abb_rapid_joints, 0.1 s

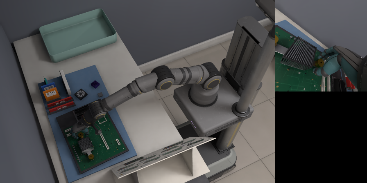R joints 3 60 -3 54 -11 32 22, 700 -63 58, -2 0 -100, 95 -31 -2, 31, tips 13 18 104, 20 61 105, 5 61 105. Torso joints 515. Base. Camera 733 699 1398, -24 -53 -81, -90 43 -2
MoveAbsJ [3.1,59.5,-3.0,53.8,-11.5,32.4,22.1], vmax, fine, tool0;
g_MoveTo 30.7;
Set_thumb [12.7,17.8,104.2];
Set_index [19.8,60.9,105.4];
Set_middle [5.1,61.1,105.0];
Set_torso [514.9];
Set_base [0.0,0.0,0.0];

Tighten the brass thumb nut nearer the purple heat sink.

MoveAbsJ [21.0,66.7,25.9,44.2,-7.4,39.3,-28.7], vmax, fine, tool0;
g_MoveTo 30.5;
Set_thumb [12.5,17.8,104.2];
Set_index [19.7,61.6,104.7];
Set_middle [5.1,60.9,104.9];
